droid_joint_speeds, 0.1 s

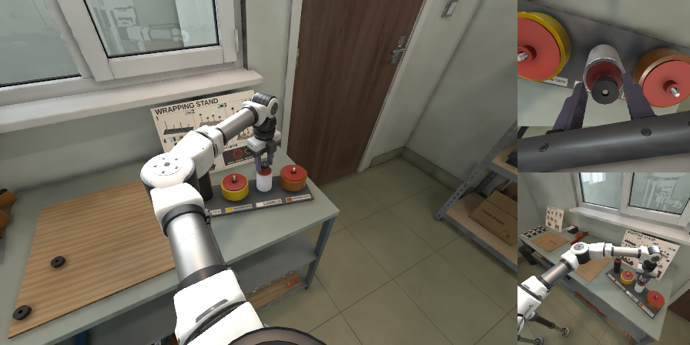R joints -46 93 92 69 86 89 105, 861 120 137, 1 -1 -100, 79 -62 1, 44. Torso joints 584. Base. Camera 252 16 662, 72 15 -67, 20 -98 0

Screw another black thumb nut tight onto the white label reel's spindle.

[-0.01, 0.00, 0.00, 0.01, 0.00, 0.00, 0.00, 0.56, 0.000, 0.000, 0.000, 0.00]
